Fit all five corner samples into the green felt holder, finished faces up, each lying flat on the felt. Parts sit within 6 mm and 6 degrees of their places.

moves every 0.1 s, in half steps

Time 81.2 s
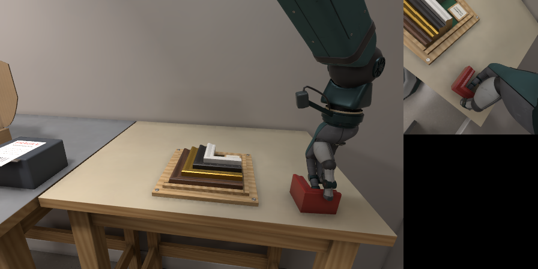C521 R560563338489580441515560578016t515525624i515568625m507544569e498464305

R495500498500556500500
R497500499500544500500
R497500499500532500500t501503500i500498500
R498500501502518499500t500501500i500499500
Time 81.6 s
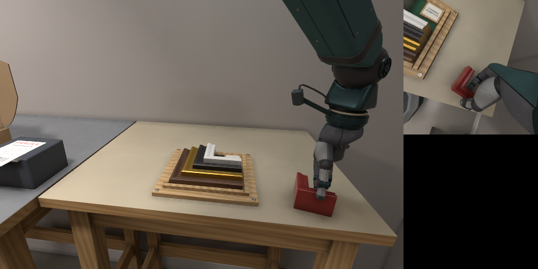C521 R558563338472580446536560571016t514525625i515568625m507544569e498463304

Rt500499500i500501500
R500500500500502500500t500497500i500503500
Rt500497500i500504500
hold
Ri500502500m500500502
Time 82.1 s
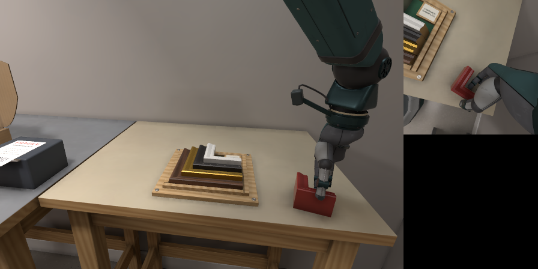C521 R558564338471580447538560570021t514522625i515571625m507544569e498463304

Rt501499500m500500503
Rm500500504
hold
hold
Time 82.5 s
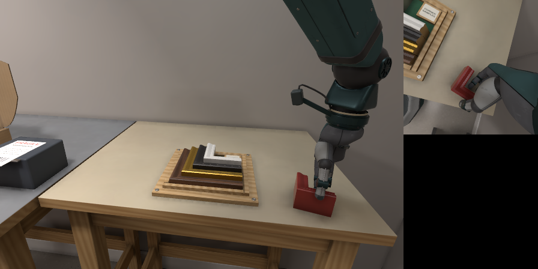C521 R558563338471580447538560570022t515521625i515572625m507544573e498463304

R497498499505494491500
R496496500512488482500
R493492499515484474500
R492492497517482468500
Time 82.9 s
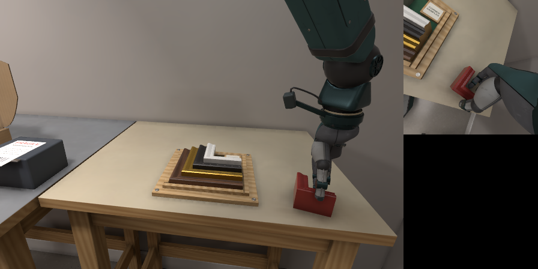C521 R558563338484585451539551576022t515521625i515573625m507544574e496453303

R494494496516480467500
R492494497516482467500
R492496497514484467500
R495496498511486471500t500506500i500495500
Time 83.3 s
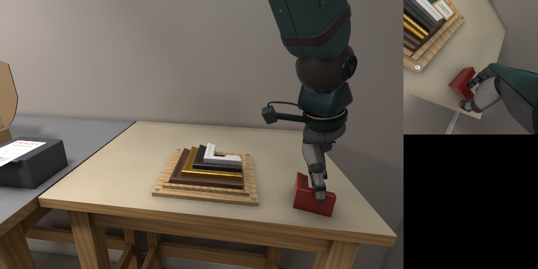C521 R558562338512591460539533586022t515521625i515573625m507544574e491441301

R497498499509488476500
R497498499507490481500t500505500i500494500
Rt500505500i500494500
Rt500505500i500494500
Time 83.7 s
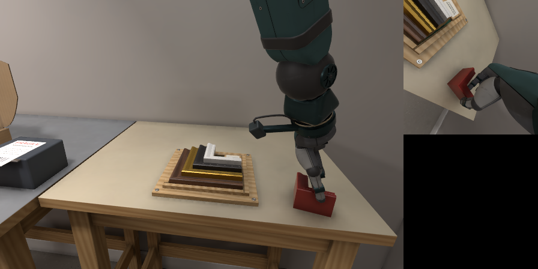C521 R558562338526590465537524590014t515527625i515567626m507544574e489438300

R502498499500500500500t500505500i500494500
Rt500502499i500497499
R500500500t500503499i501496499m500500498
Rm500500497
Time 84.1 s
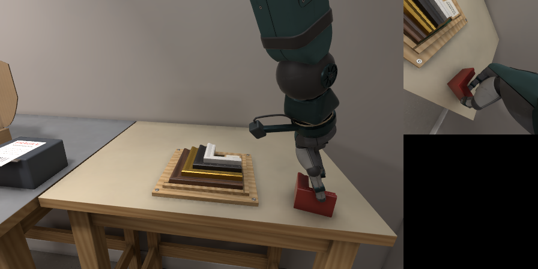C521 R558562338526590465537524590010t515528625i515564626m507544573e489437300

Rt500505499i501495499
Rt501510497i501491497m500500497
R500498500t501515495i502486495m500500497
R497488503t501516495i502485495m500500497
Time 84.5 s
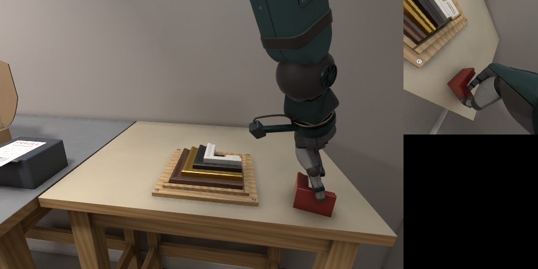C521 R558562338526590465537524590009t515529624i515563625m507544570e489437300

R493474510500498500500i502484495m500500497
R485458520502496499500m500500497
R475450533502494499500m500500497
R459448551503492501500m500500497
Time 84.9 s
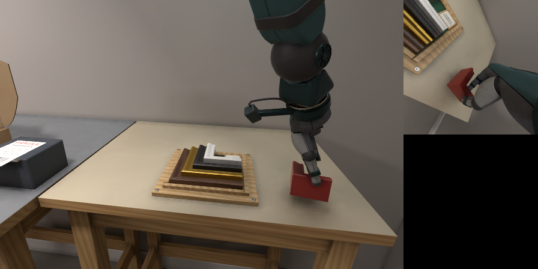C521 R555554342528590467534523591008t515530624i515563625m507544566e485432300

R449452567503488501500
R437464574503486501500m500501498
R431476577504486500500
R427486577504486500500
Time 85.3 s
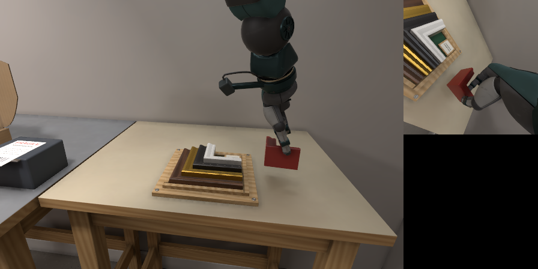C521 R544546356531591471526521594008t515530624i515563625m507545563e477427305

R423494576504486500500
R421500573504486500500
R425508567504486500500
R437522550503490501500
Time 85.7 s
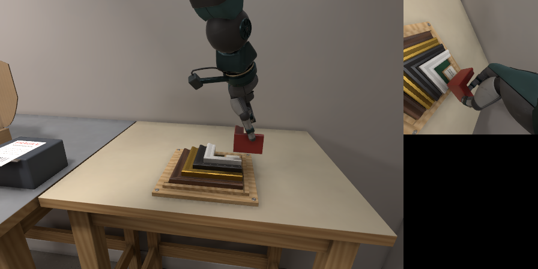C521 R529546371533591477516518597008t515530624i515563625m507545563e470426311

R454534534503494501500
R476534520
R489528509500498500500
R495516504
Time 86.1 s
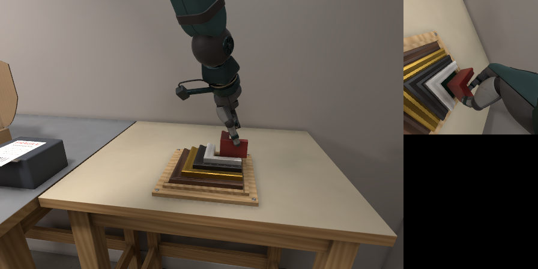C521 R523553376533592479513517598008t515530624i515563625m507545563e470430315

R498506501500500500500
hold
hold
R496504495
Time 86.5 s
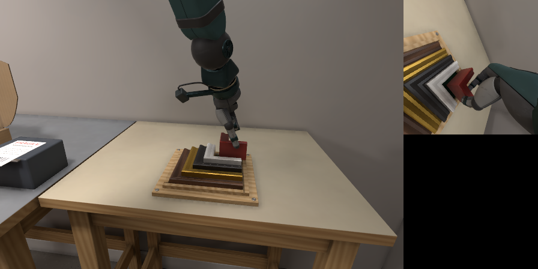C521 R523553376533592479513517598008t515530624i515563625m507545563e470430315

R490510493
R490512492502500499500
R490512492
R490508492
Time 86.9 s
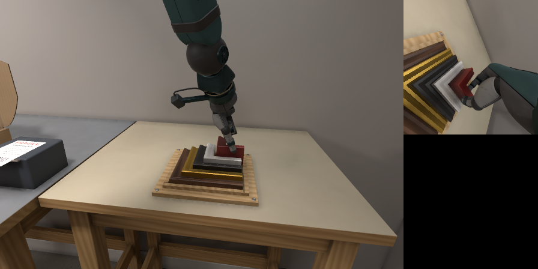C521 R521556374534592480513517598008t515530624i515563625m507545563e470431316

R489506490
R493506494
R497508499
R502508504495500504500
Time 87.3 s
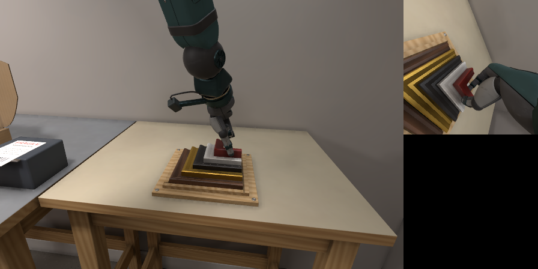C521 R519558374533592480513517598008t515530624i515563625m507545563e470431316

R504506505491500509500
hold
R501502502497500503500
hold
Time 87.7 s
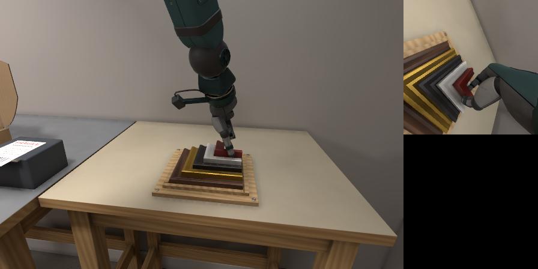C521 R520558374530592476512522597008t515530624i515563625m507545563e470432317

hold
Rt502511497i502488496
Rt501504499i501496499
Rt500499500i500501500
Rt500497500i500503500
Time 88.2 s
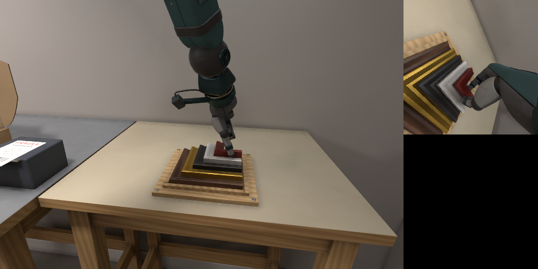C521 R520558374530592476512522597010t515530624i515564626m507545563e470432317

Rt500495500i500504500
Rt500493500i500507499m500499505
R500500500500500500500t500496501i500505500m500499506
Rt500498500m499500506
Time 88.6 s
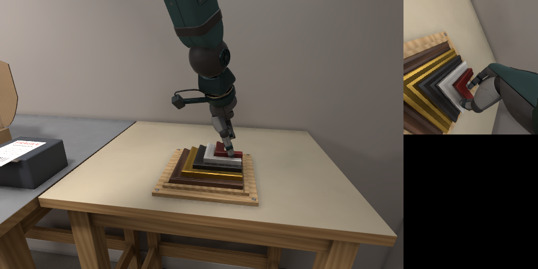C521 R520558374530592476512522597019t515523624i515570625m507544567e470432317

Rm499500506
Rm500499505
Rm500500502
Rm500500502
hold
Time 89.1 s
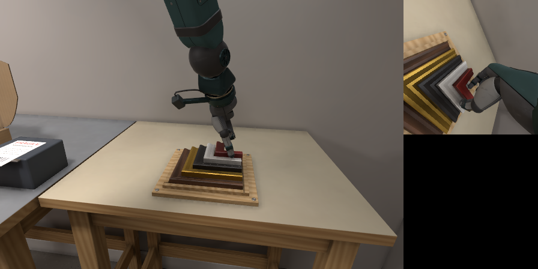C521 R520558374530592476512522597020t515523624i515571626m506544573e470432317

R500496500t500493501i500506500
R499482498502502499500t500486501i500513500
R498466496505504498500t500488500
R497444493510506498500
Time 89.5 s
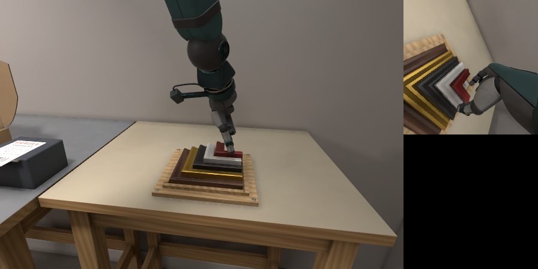C521 R519555374530593477514520597036t515512625i515582626m506544574e469430315

R494424492517510494500
R489412485530518493500
R486412478542524490500
R483432472551528490500
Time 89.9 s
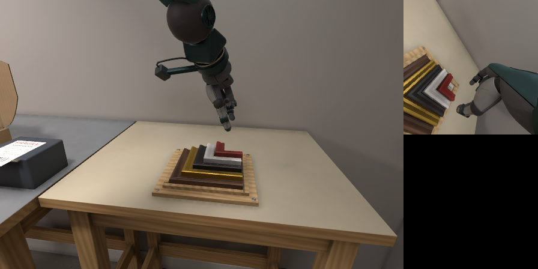C521 R517538372534594492526499597039t515510624i515584626m506544574e462417306

R482456471555526491500
R483478472558524492500
R483490472558522492500
R483498472558518493500
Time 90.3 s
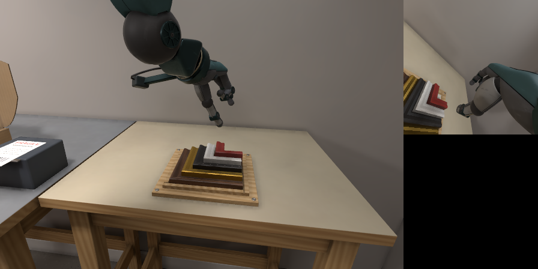C521 R513531367542587526541456580039t515510624i515584626m506544574e461414303

R483502472558516493500
R484504474553512496500
R488506479544508496500
R491506484533506496500
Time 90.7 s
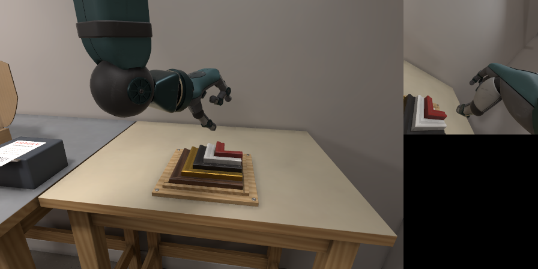C521 R511530363547573549545432558039t515510624i515584626m506544574e468423309

R494506492523502498500
R498504496513502499500
hold
R500502500502500499500
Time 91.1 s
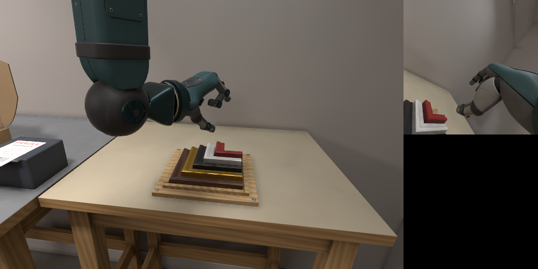C521 R510531362549567556545426550039t515510624i515584626m506544574e471428312

hold
hold
hold
hold
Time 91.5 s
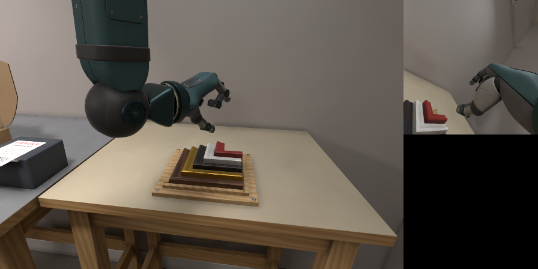C521 R510531362549567556545426550039t515510624i515584626m506544574e471428312

hold
hold
hold
hold
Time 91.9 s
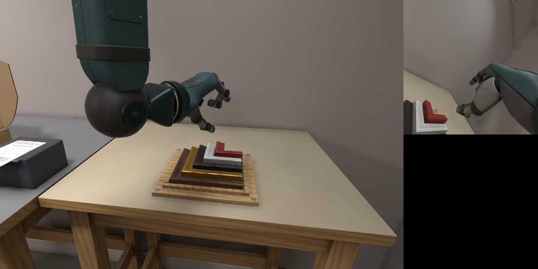C521 R510531362549567556545426550039t515510624i515584626m506544574e471428312

done
